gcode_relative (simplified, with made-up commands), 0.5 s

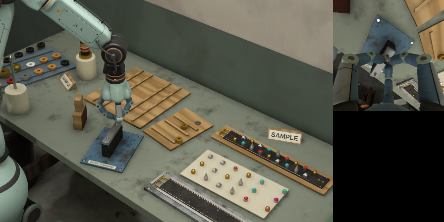R 262 -262 94, 0 0 -100, 37 -93 0, 14, tips 0 -17 132, 12 7 133, -12 7 132. Base. Camera -756 -1235 1133, 65 49 -58, 62 -78 2

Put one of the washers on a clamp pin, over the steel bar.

G91 G1 X-1.1 Y-0.6 Z-2.1 A0.0 B0.0 C0.0 S0.0
